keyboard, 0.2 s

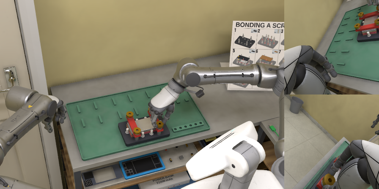R 123 1116 1009, -1 100 -1, -84 -2 -54, 10, tips 16 32 134, 17 70 135, 7 48 67, -11 47 60. L -249 1051 929, 0 100 0, -43 0 -90, 36, tips 14 -25 135, 26 -77 135, 7 -77 135, -11 -43 71. Base. Camera 2049, 3 69 72, 100 -5 0

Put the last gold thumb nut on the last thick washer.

R> f2 x10 thumb 0 4 -1 index 0 -4 -1
